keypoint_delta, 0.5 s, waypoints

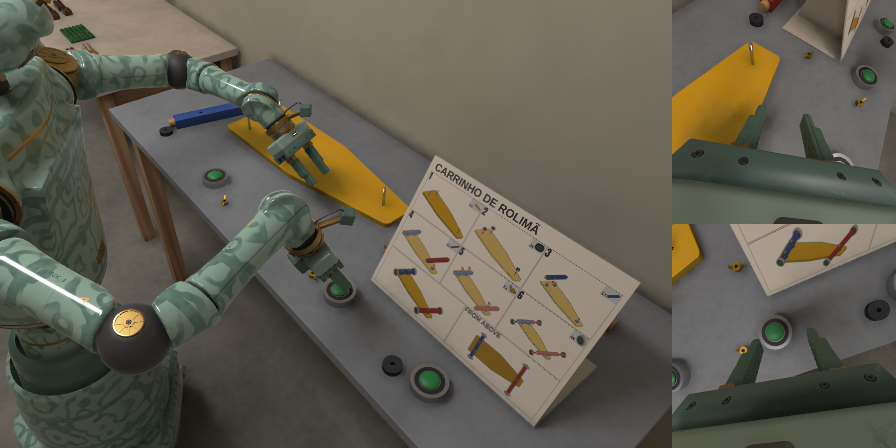R 3 744 685, 40 89 23, 48 0 -88, 60. L -40 744 997, 61 69 -38, -52 0 -85, 46. Base. Camera 1648, 0 67 74, 100 -1 0

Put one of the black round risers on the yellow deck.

R500500500 L500500500 B549486458
